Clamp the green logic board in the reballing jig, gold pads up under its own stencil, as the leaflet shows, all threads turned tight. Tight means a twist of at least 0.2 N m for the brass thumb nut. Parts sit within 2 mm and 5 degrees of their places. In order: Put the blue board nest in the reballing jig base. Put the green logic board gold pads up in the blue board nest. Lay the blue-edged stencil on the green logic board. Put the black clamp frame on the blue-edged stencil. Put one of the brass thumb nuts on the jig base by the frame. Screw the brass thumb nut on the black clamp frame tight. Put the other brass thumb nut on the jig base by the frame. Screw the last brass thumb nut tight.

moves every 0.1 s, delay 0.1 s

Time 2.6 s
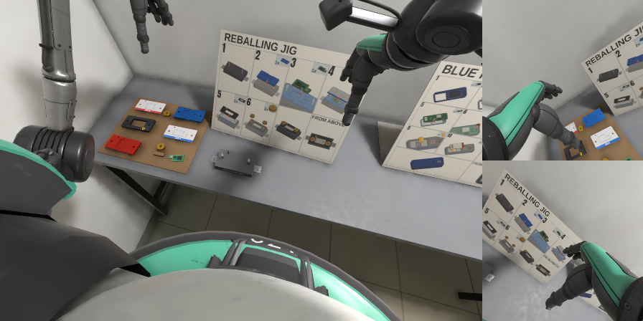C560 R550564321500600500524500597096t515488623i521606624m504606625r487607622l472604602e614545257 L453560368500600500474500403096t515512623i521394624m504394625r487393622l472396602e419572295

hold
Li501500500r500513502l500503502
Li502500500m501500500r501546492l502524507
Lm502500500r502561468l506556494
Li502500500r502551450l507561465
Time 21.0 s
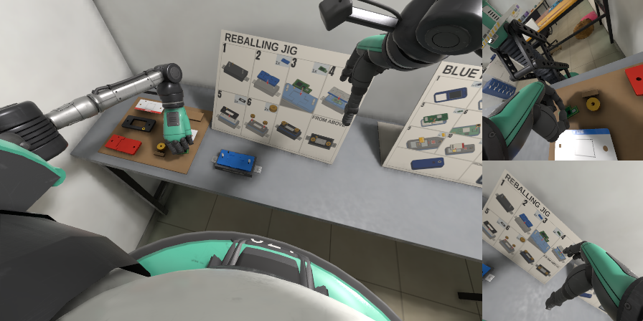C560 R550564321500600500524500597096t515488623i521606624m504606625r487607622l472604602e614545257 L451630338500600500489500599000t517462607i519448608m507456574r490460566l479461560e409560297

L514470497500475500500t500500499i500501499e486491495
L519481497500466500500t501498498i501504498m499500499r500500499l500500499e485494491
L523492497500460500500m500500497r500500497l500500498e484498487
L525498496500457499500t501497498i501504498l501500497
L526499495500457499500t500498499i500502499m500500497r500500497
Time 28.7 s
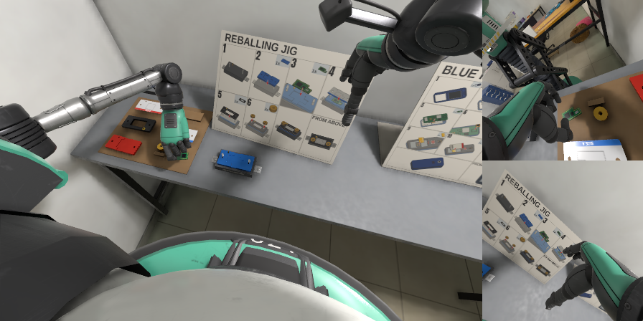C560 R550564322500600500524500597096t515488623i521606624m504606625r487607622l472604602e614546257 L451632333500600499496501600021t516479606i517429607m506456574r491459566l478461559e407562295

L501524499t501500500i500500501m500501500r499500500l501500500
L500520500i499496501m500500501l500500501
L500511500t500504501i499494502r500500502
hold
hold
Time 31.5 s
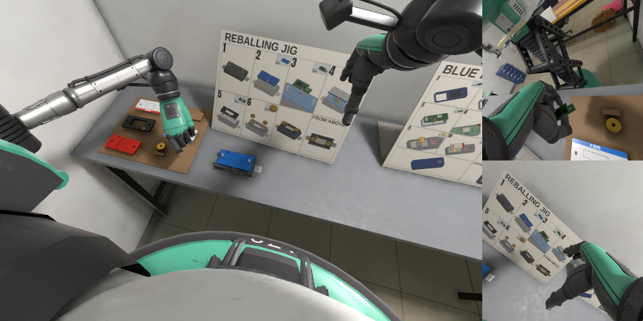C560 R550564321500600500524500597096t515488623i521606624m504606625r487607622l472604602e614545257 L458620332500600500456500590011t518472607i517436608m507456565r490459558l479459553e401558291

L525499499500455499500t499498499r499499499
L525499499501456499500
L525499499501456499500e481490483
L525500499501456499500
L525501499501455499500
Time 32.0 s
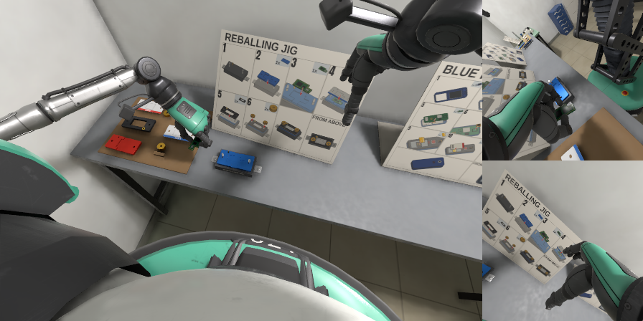C560 R550564321500600500524500597096t515488623i521606624m504606625r487607622l472604602e614545257 L471619332499600500404499528011t518472607i517436609m507456565r490458557l478459552e392555282

L525502499501455500500
L525502498501456500500e498509488
L526502498502456499500e506527484
L526502499502456499500e515537485
L525502500502456499500e524543488
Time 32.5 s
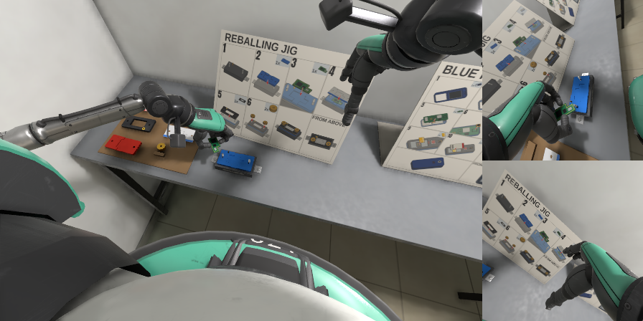C560 R550564321500600500524500597096t515488623i521606624m504606625r487607622l472604602e614546257 L485620330499600499414499450011t518472607i518436608m507456565r490458557l478459552e393564276

L524502501502456500500
L522503500502460500500
L519505500502467500500
L512512499501478501500
L507517499501488501500
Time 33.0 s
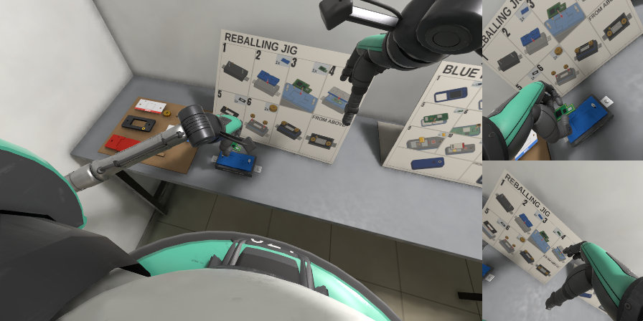C560 R550564321500600500524500597096t515488623i521606624m504606625r487607622l472604602e614545257 L496622330501600500466500406011t518472607i517436608m507456565r490458557l478459552e411583272

L503512500501495501500
hold
hold
hold
L499503492500502500500
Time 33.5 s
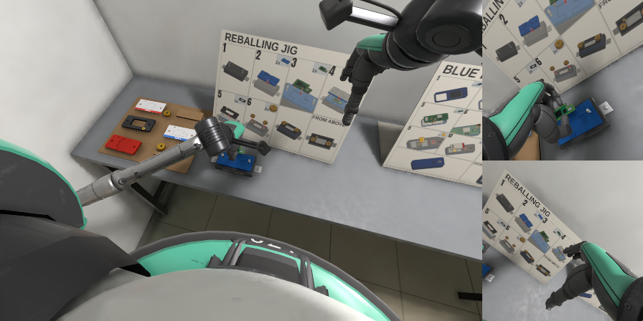C560 R550564321500600500524500597096t515488623i521606624m504606625r487607622l472604602e614545257 L497626330500600500472500404011t518472607i517436608m507456565r490458557l478459552e413585271

L498505484500505500500
L498507486
L499507492500502500500
L500508497
L500508499
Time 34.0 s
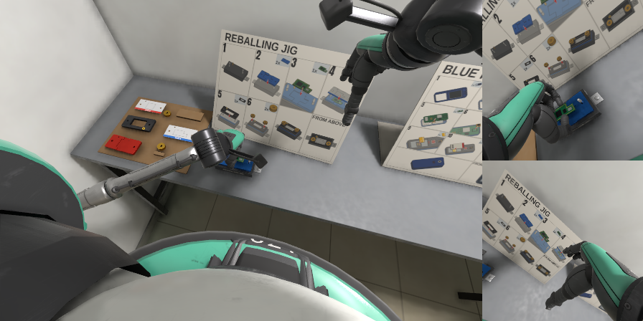C560 R550564321500600500524500597096t515488623i521606624m504606625r487607622l472604602e614545257 L496629325500600500467500405011t518472607i517436608m507456565r490458557l478459552e410584268

L500505500
hold
hold
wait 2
L500502500
L501504500
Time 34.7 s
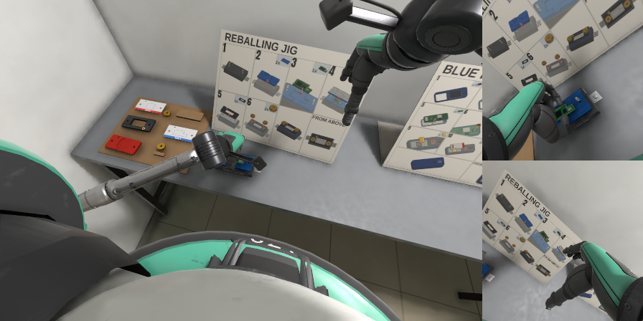C560 R550564321500600500524500597096t515488623i521606624m504606625r487607622l472604602e614545257 L496631325500600500467500405011t518472607i517436608m507456565r490458557l478459552e410585267

L501504500
L500503500
L499503499
L498502499500501500500
L497501499
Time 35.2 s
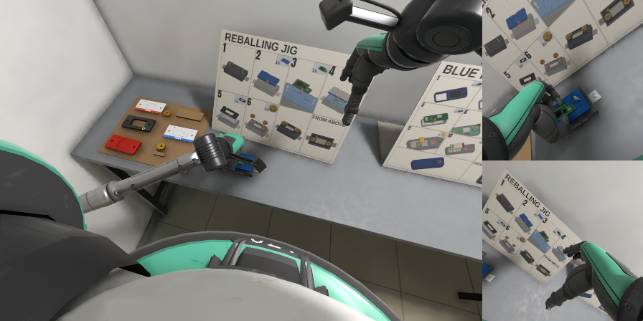C560 R550564321500600500524500597096t515488623i521606624m504606625r487607622l472604602e614545257 L496633325500600500467500406011t518472607i518436608m507456565r490458557l478459552e410585267

L498500500500500500500
hold
hold
L500500500
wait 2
Lt499499499i501503498
Lt500501500i500501500
Li500499500
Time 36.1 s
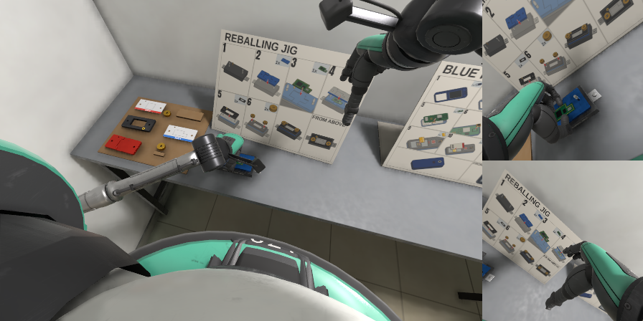C560 R550564321500600500524500597096t515488623i521606624m504606625r487607622l472604602e614545257 L496633325500600500467500406011t518472607i518436608m507456565r490458557l478459552e410584267

Lt500502500i500498500
Lt500503500i500497500
Lt499506501i499493500m500501504r500501502l500501502
L500500500t499504500m500500506r500501504l501502503
Li499495499m500500506l501502503
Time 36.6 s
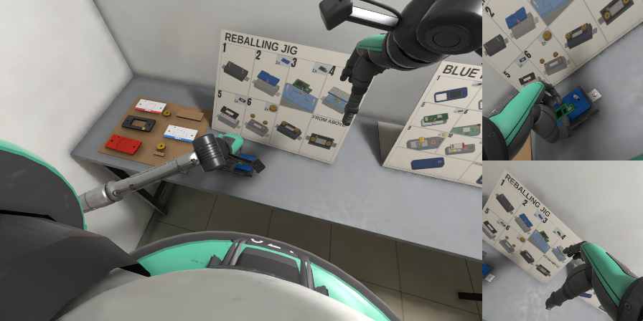C560 R550564321500600500524500597096t515488623i521606624m504606625r487607622l472604602e614545257 L496633325500600500467500406018t517477607i517431608m507457567r490459558l478460553e410584267

Lm500500505l501502503
Lt500500499m500500504r500500502
L500495500r500500502l500500502
L500486500r500500502
L500481500r500500502l500500502
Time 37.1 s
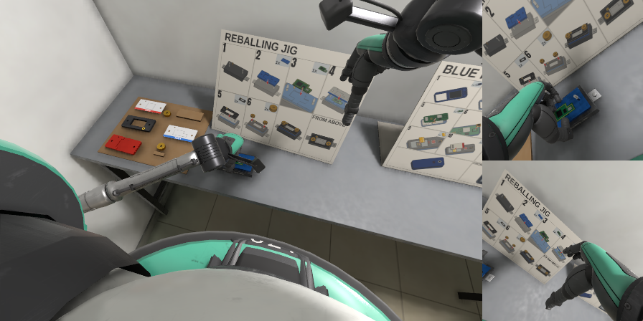C560 R550564321500600500524500597096t515488623i521606624m504606625r487607622l472604602e614545257 L496631325500600500467500406021t517478606i517428608m507456574r490459563l479462557e409584267

L500481499r500500502
L500487499r500500502l500500501
L500494500
Lr500500501
Ll501499501
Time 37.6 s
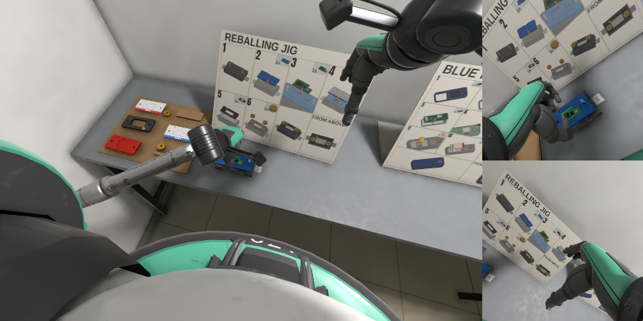C560 R550564321500600500524500597096t515488623i521606624m504606625r487607622l472604602e614545257 L496625325500600500467500406021t517478606i517428608m507456574r490459565l478462559e409584268

hold
L497495502t499506501i499495500
L491487506t498509504i498492504e491491505
L480485512500499500500e484485506
L469490519500498500500i499496503
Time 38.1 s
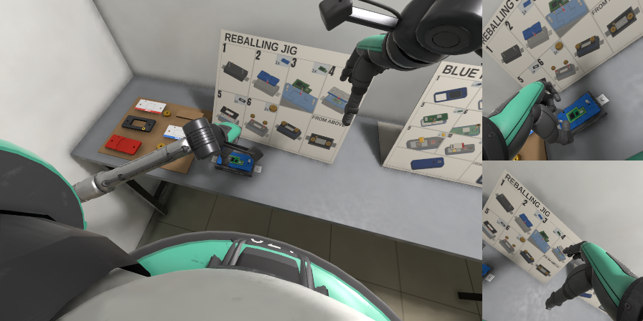C560 R550564322500600500524500597096t515488623i521606624m504606625r487607622l472604602e614546257 L492621328500600501468501405032t515486609i515421611m507456574r490459566l479461560e405580270

L460495524500498500500
L455496528500497500500
L453497529500497500500
L452499529500497500500
L453501529500497500500
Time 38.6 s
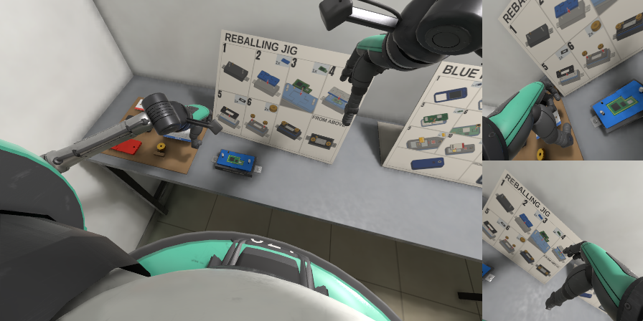C560 R550564321500600500524500597096t515488623i521606624m504606625r487607622l472604602e614546257 L468619342500600500472500404034t515487610i515420611m507456574r490459566l479461560e392566269

L455502529500498500500
L459505526500498500500
L466509521500498500500
L477514514
L490518506
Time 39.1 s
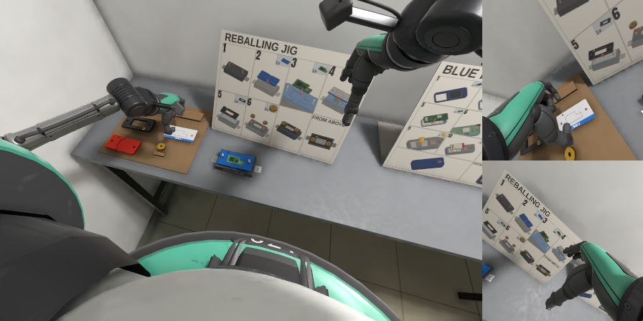C560 R550564321500600500524500597096t515488623i521606624m504606625r487607622l472604602e614545257 L448623355500600500475500403034t515487610i515420611m507456574r490459566l479461560e387558269

L498515501e502504500
L500507500
L500501500
hold
hold
hold
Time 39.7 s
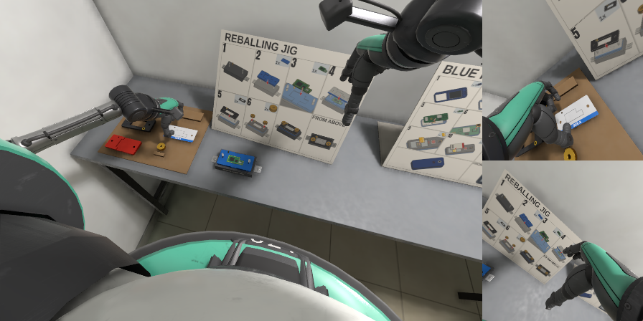C560 R550564321500600500524500597096t515488623i521606624m504606625r487607622l472604602e614545257 L447627355500600500475500403034t515487610i515420611m507456574r490459566l479461560e387560269

hold
L501499500
hold
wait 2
L501508497
L503516495500501500500
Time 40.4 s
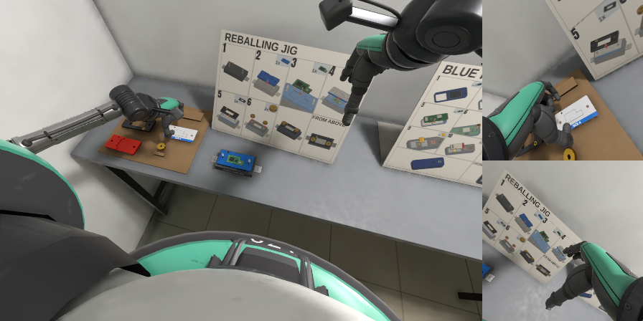C560 R550564321500600500524500597096t515488623i521606624m504606625r487607622l472604602e614545257 L448629355500600500475500403034t515487610i515420611m507456574r490459566l479461560e388560268

L503518496500502500500
L501515498
L500513499
L500512500
L500507500
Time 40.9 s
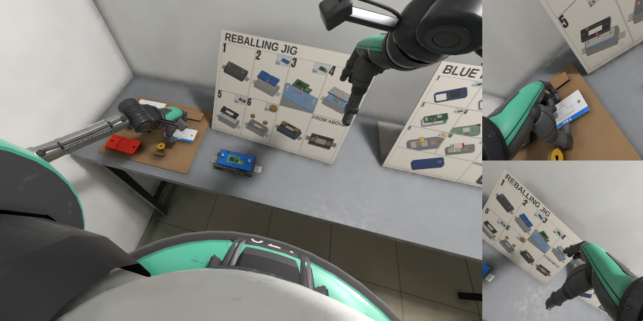C560 R550564321500600500524500597096t515488623i521606624m504606625r487607622l472604602e614545257 L449637354500600500474500404034t515487610i515420611m507456574r490459566l479461560e390564267

L500502500
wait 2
Lt501495496i501504496
hold
Lt501496497i501504497
Lt500500501i500500501l500500499
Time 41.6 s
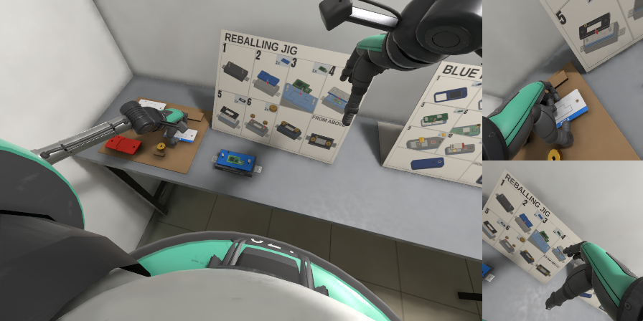C560 R550564321500600500524500597096t515488623i521606624m504606625r487607622l472604602e614546257 L449637354500600500474500404028t516483607i516423608m507456574r490459566l479461560e390565267

Lt500499501i500502501m500500497r500500498l500500498
Lr500500497l500500497
Lt500496499i501504498m500500497
Lm500500497r500500497l501500497
Lm500500497r500500497
Lt500495499i500505499m500500497l501499498
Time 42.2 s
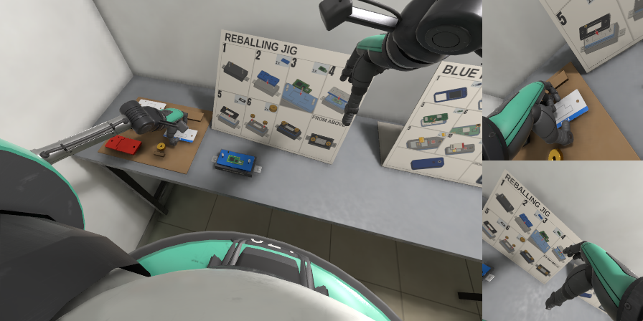C560 R550564321500600500524500597096t515488623i521606624m504606625r487607622l472604602e614545257 L449637354500600500474500404028t516483607i516424608m507456570r490460562l479461556e390565267

Lm500500497r500500497l500500498
L500501500m500500497l500500498
hold
Lm500499498r500499498l500499499
hold
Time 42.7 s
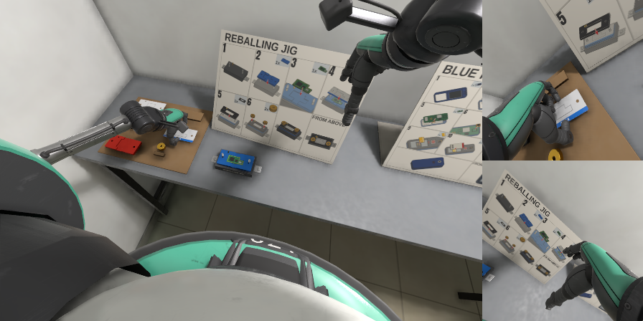C560 R550564321500600500524500597096t515488623i521606624m504606625r487607622l472604602e614546257 L449637354500600500474500404027t516482607i516424608m507455565r490459558l478460553e390565268

L500499500
L500498500
L500496500r500499499l500499499
hold
L500498500
hold
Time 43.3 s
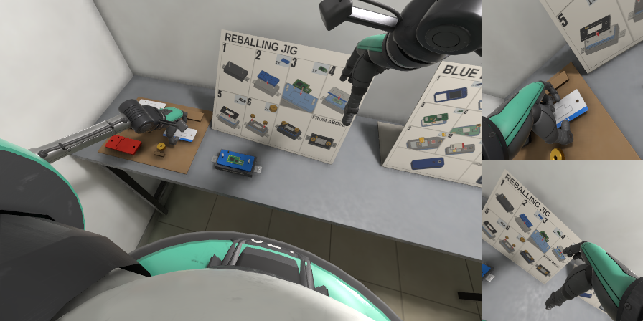C560 R550564321500600500524500597096t515488623i521606624m504606625r487607622l472604602e614545257 L449636354500600500474500404027t516482607i516424608m507455565r490458557l478458552e390564267

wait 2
L500488500
L501475499
L504466498
L509464495
L524473489
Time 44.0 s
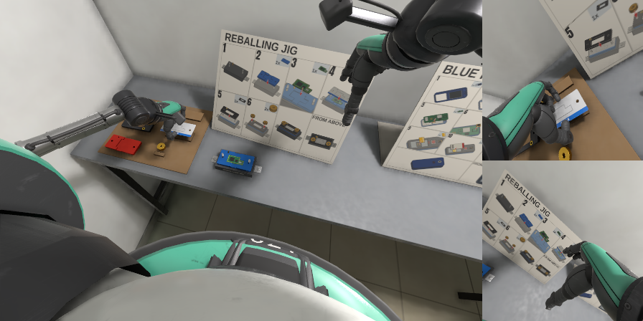C560 R550564321500600500524500597096t515488623i521606624m504606625r487607622l472604602e614545257 L450625353500600500474500403027t516482607i516424608m507455565r490458557l478458552e387558268

L540485483
L548493480
L550497479
L550499479500501500500
L549500480
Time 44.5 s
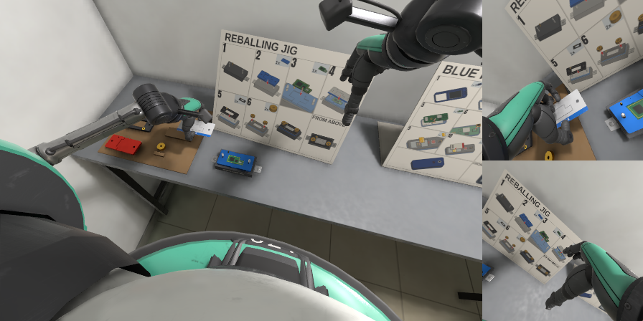C560 R550564321500600500524500597096t515488623i521606624m504606625r487607622l472604602e614545257 L472619343500600500474500404028t516482607i516424608m507455565r490458557l478458552e397572271

L546502481
L542503482
L536504484
L529506487
L519510492
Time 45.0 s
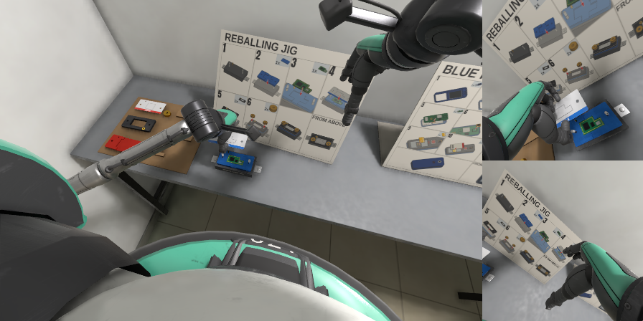C560 R550564321500600500524500597096t515488623i521606624m504606625r487607622l472604602e614545257 L495620334500600500473500404028t516482607i516424608m507455565r490458557l478458552e413584273

L510512496
L503509498
hold
hold
L500499500
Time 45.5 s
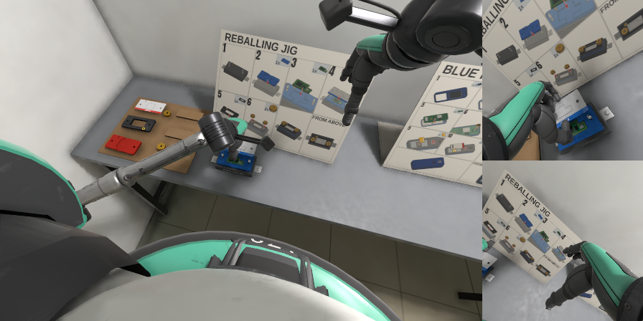C560 R550564321500600500524500597096t515488623i521606624m504606625r487607622l472604602e614545257 L499624332500600500473500404028t516482607i516424608m507455565r490458557l478458552e415585272

L500499498
L498500490e494497498
L496501482
L495502482
L497503487
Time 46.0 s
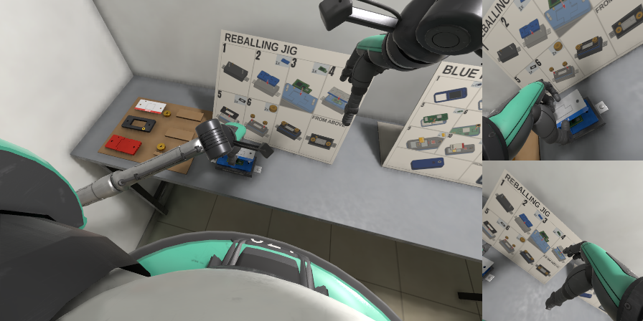C560 R550564321500600500524500597096t515488623i521606624m504606625r487607622l472604602e614546257 L498625326500600500473500404028t516482607i516424608m507455565r490458557l478458552e412585270

L499505493
L499506498
L499504500
hold
hold
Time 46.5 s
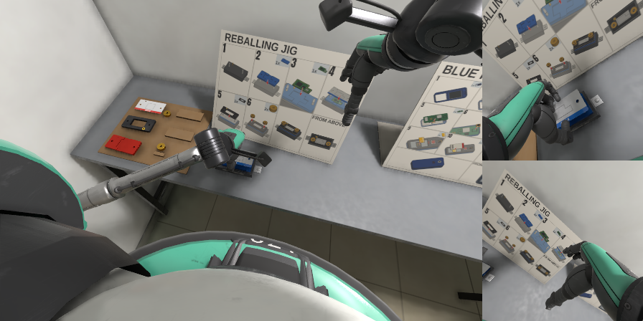C560 R550564321500600500524500597096t515488623i521606624m504606625r487607622l472604602e614546257 L497627324500600500473500404028t516482607i516424608m507455565r490458557l478458552e411585268

L500501500
L501502500
L501503500
L500503500
L500503500
L500503500
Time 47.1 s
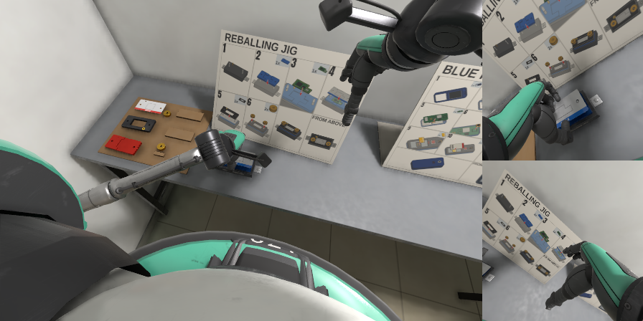C560 R550564321500600500524500597096t515488623i521606624m504606625r487607622l472604602e614546257 L497628325500600500473500404028t516482607i516424608m507455565r490458557l478458552e411585268

hold
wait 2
L500501499500499500500
L500503499
L500504500
L500504500
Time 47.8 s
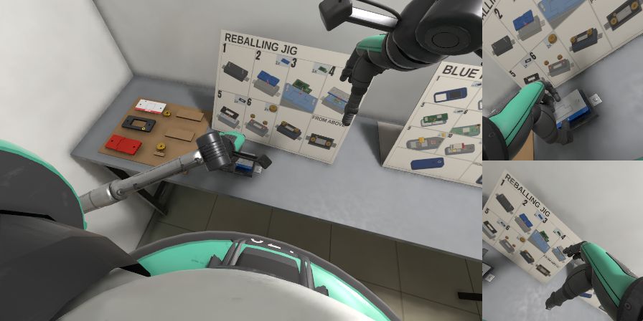C560 R550564321500600500524500597096t515488623i521606624m504606625r487607622l472604602e614546257 L497630324500600500474500403028t516482607i516424608m507455565r490458557l478458552e412585268

L500503500
L500502500
L500501500
hold
L500500500
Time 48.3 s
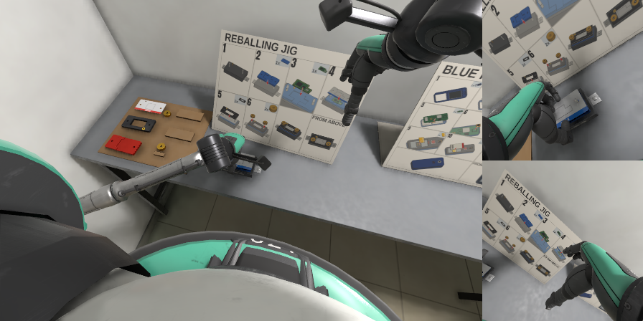C560 R550564321500600500524500597096t515488623i521606624m504606625r487607622l472604602e614546257 L497631325500600500474500404028t516482607i516424608m507455565r490458557l478458552e412586267

hold
L500500500t501495499
L500502500t500497500i500502500m500501502r500500502l501500501
L500504500t500502503i500498503m500501506r500501506l501503503
L500503500t499506505i499494505m500500506l501503505
Lt499507505m500500506r500501503l500502506
Lt499507503i499495503m500500505r500500502
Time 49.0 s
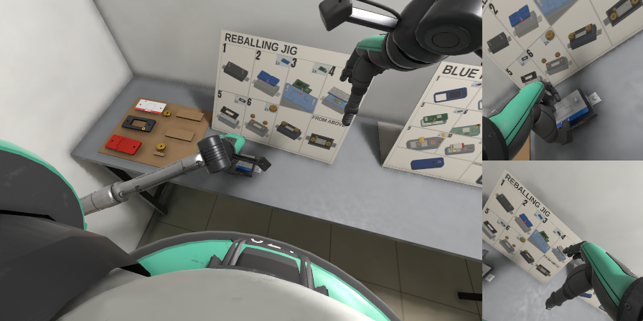C560 R550564321500600500524500597096t515488623i521606624m504606625r487607622l472604602e614546257 L497632325500600500474500404032t515485611i515420612m507456570r490459562l479461556e412586267

Lt500503501i500498501r500500502
L500498500t501500500l500500501
L500496500i500501500r500500502
L500489500t500499500
L500481499
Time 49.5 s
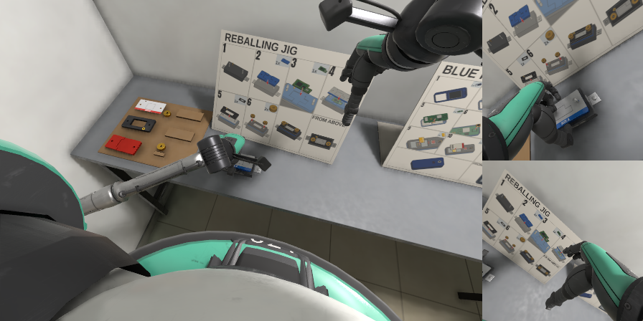C560 R550564321500600500524500597096t515488623i521606624m504606625r487607622l472604602e614546257 L497631325500600500474500404037t515489612i515417614m507456574r490459565l478461559e412586267

L500475499
L500475500
L500479500
L500484500
L500491500
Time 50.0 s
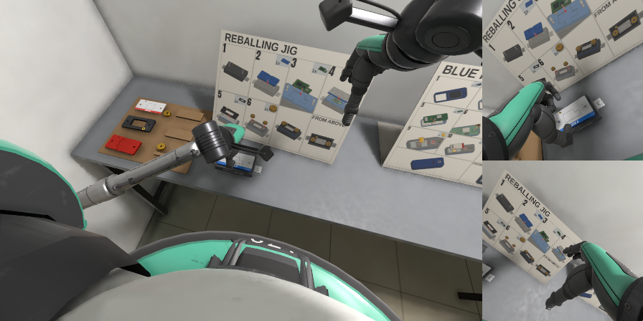C560 R550564321500600500524500597096t515488623i521606624m504606625r487607622l472604602e614546257 L497620324500600500474500404036t515488612i515418614m507456574r490459565l478461559e412585270

L500496500
hold
hold
R500499500
R500495500e502489499 L500495500e502498497
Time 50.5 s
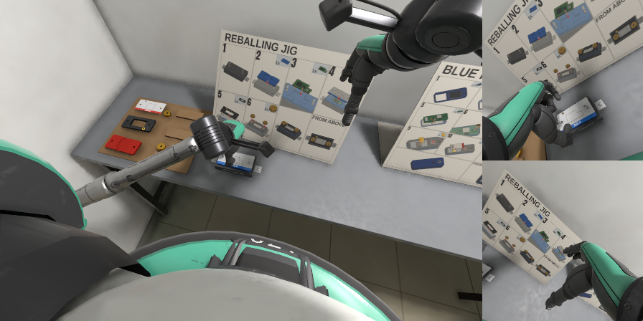C560 R550564321500600500524500597096t515488623i521606624m504606625r487607622l472604602e614545257 L497618325500600500474500404036t515488612i515418614m507456574r490459565l478461559e412585270

R500487500e504476497 L500488500e505494491
R500479499e504467496 L500480500501500500500e508489487
R500474499e503465497 L500475499e509486487
R500474499e502468497 L500475498e508485489
R500478500e501472497 L500477500e507485490
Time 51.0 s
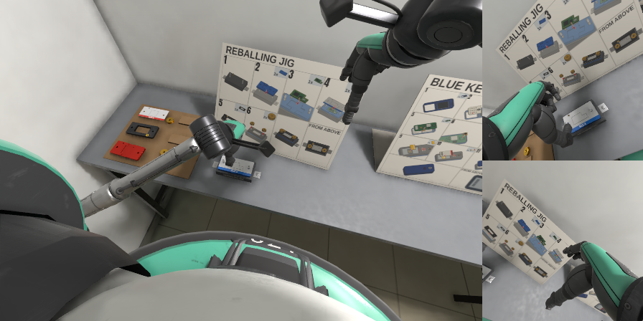C559 R551562323500600500524500597096t515488623i521606624m504606625r487607622l472604602e616539258 L498616326500600501474501403036t515488612i515418614m507456574r490459565l478461559e416589267

R500480501e501474497 L500480501e507484491
R500480501e501474497 L500481500e507484491
R500481500e501475497 L500481500e506484491
R500483499e501476497 L500483499e507485490
R500487500e501479497 L500488499499500500500e507486488
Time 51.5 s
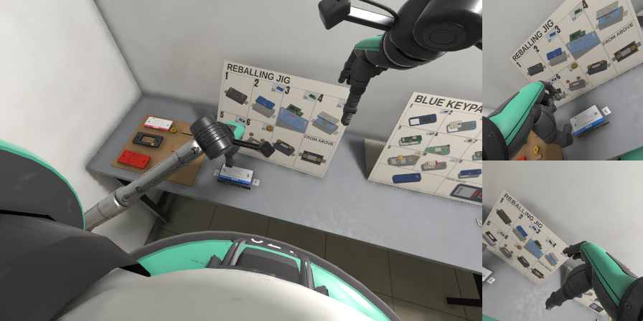C558 R551563324500600500524500597096t515488623i521606624m504606625r487607622l472604602e617537258 L498617328500600501474501403036t515488612i515418614m507456574r490459565l478461559e420592263

Re501487497 Le508493489
L500499500
hold
hold
R500498500
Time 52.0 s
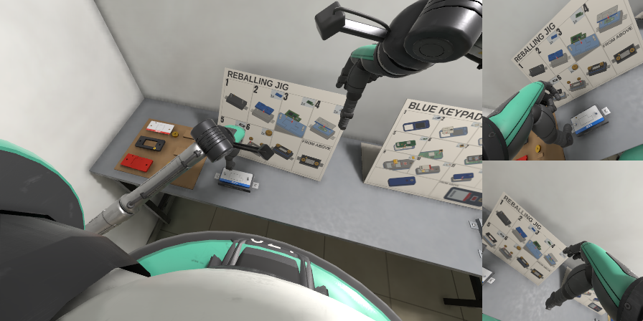C558 R551565325500600500524500597096t515488623i521606624m504606625r487607622l472604602e617537257 L498619328500600500474500403036t515488612i515418614m507456574r490459565l478461559e422593260

hold
Lt501502503i501497504m499500504
Lt502508508i503489509m498495522
Lt501516511i503481511m498472544
Lt501519508i505481506m501449544
Lt500514503i505490501m502448528
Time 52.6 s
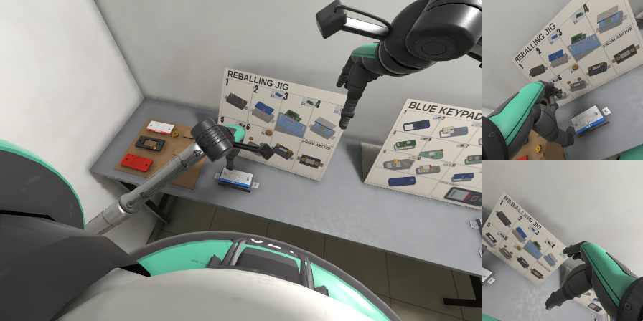C558 R551565325500600500524500597096t515488623i521606624m504606625r487607622l472604602e617537257 L498619328500600500474500403063t516500622i518399625m506445608r490459565l478461559e422593260

Lt500508500i504497500m501463509
Lt499504499i503499500m500481501
hold
L498500501t499496501i501505501m500502499
L487502506t499490501i500511501m500511499
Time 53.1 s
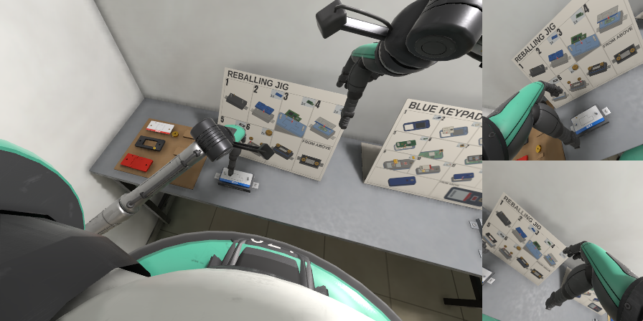C558 R551565325500600500524500597096t515488623i521606624m504606625r487607622l472604602e617537257 L498619328500600500474500403096t516512623i523394624m506394626r490459565l478461559e422593260

L473505512t499489501i500513501
L460507518t500487500i500511500m500512500
L452508522t500488500i500510500m500511500
L447510524t500495500i500502500m500504500
L444511526t501482500i500510500m500510499r500500498l501499498
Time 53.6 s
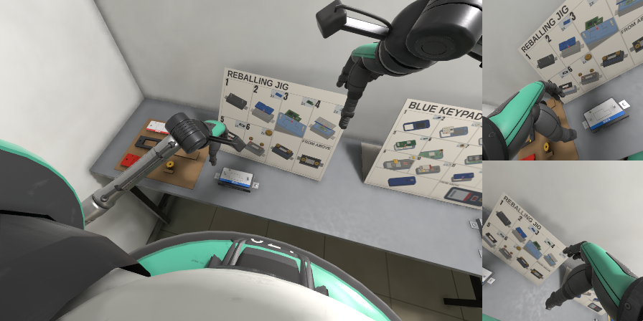C558 R551565325500600500524500597096t515488623i521606624m504606625r487607622l472604602e617537257 L479623337500600500474500403067t515494624i523412626m506412625r490459565l478461559e407586258

L443512526500499500500t500498500i500502500m500502500r500501501l501500500
L443512526t500487499i500507500m500507500r500500499l501500500
L444513526t499506500i500498500m500498501r500500502l500500502
L444514526l500500501
L444515526t500507500
